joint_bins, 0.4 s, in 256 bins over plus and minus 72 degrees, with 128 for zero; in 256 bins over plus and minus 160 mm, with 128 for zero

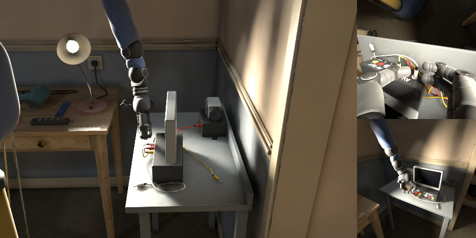R joints 133 74 117 105 4 12 143, -88 -764 59, -32 23 -92, 61 -69 -38, 23, tips 0 -24 159, 15 22 161, -15 21 160. Torso joints 879. Base. Camera -954 124 787, 55 -70 -46, -79 -62 0

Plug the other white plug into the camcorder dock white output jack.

124 128 130 151 128 67 100 39 128 128 128 128 128 128 128 129 128 128 128 128 128
